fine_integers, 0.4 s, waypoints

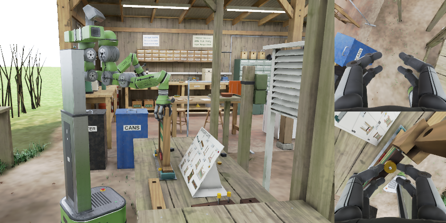R 205 -676 1027, 0 0 -100, -98 -20 0, 27, tips 18 -21 147, 18 22 147, -18 21 146, -18 -21 147. L 671 265 1208, 56 12 -82, -14 -96 -23, 37, tips 18 27 147, 18 -26 146, -18 -26 146, -18 26 146. Base. Camera -765 -1966 1364, 60 78 -18, 79 -61 1
20539,-67557,102707,24355,-19829,56,2651,1838,-2094,14656,1842,2157,14663,-1842,2095,14647,-1842,-2077,14653,67066,26496,120839,-28150,3022,-8509,3692,1840,2665,14697,1842,-2627,14633,-1842,-2624,14626,-1842,2617,14647,0,0,0

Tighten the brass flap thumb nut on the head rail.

21128,-67621,102692,20488,-23813,34,546,1837,661,13344,1842,-1646,12645,-1842,-1598,12665,-1842,1635,12674,67084,26508,120818,-28154,3063,-8475,3669,1840,2603,14670,1842,-2557,14654,-1842,-2571,14584,-1842,2637,14629,0,10,-2
